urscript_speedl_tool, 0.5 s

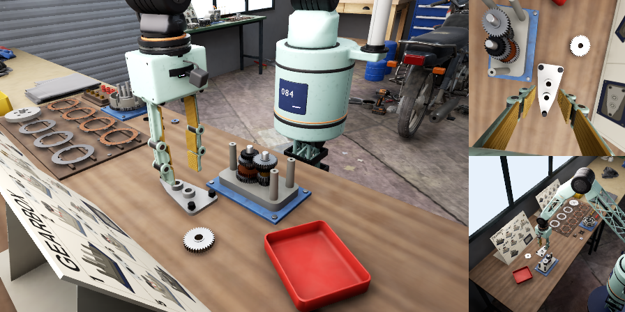R -125 353 569, -1 100 0, -69 -1 -72, 58. Base. Camera 1245, -2 50 86, 100 3 0

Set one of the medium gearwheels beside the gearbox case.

speedl(in_tool([0.116, -0.101, -0.136, 0.00, 0.00, 0.00]), a=5)
rq_move(166)
set_base([0.000, 0.000, 0.000])
